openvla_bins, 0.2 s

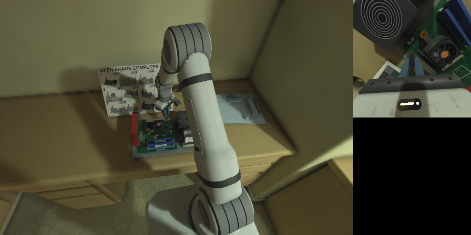R -61 -21 904, -1 64 77, -59 62 -52, 13. Camera 778, 0 -64 -77

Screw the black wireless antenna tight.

127 128 128 128 167 175 22
